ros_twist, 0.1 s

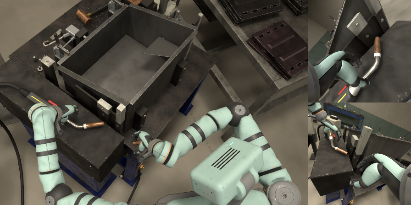R 398 197 888, -1 42 -91, 100 2 0, 36, tips 13 15 105, 18 63 105, 3 63 105. L 564 441 826, 0 0 -100, -71 71 0, 46, tips 12 -9 104, 17 -68 105, 4 -68 105. Camera 36 332 1982, 44 -19 -88, -16 -98 14

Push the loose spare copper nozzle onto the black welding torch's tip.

right_twist: {linear: {x: 0.000, y: 0.000, z: 0.000}, angular: {x: 0.00, y: 0.00, z: 0.00}}
right_gripper: {position: 0.036}
right_thumb: {thumb_x: 0.000, thumb_y: 0.000, thumb_z: 0.000}
right_index: {index_x: 0.000, index_y: 0.000, index_z: 0.000}
right_middle: {middle_x: 0.000, middle_y: 0.000, middle_z: 0.000}
left_twist: {linear: {x: -0.055, y: 0.007, z: 0.151}, angular: {x: 0.00, y: 0.00, z: 0.00}}
left_gripper: {position: 0.046}
left_thumb: {thumb_x: 0.000, thumb_y: 0.000, thumb_z: 0.000}
left_index: {index_x: 0.000, index_y: 0.000, index_z: 0.000}
left_middle: {middle_x: 0.000, middle_y: 0.000, middle_z: 0.000}
